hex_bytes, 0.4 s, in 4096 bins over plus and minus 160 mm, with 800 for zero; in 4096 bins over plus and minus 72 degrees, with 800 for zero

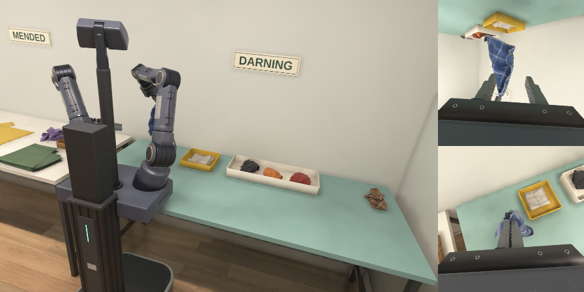R -334 436 1618, 32 82 48, 83 0 -56, 2. L -557 604 1586, 93 18 33, -33 0 94, 55. Base. Camera 861, 3 40 92, 100 -8 0

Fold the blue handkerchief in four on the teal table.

7ED7F47F372F7FC926F7A800800800800800800804800800800
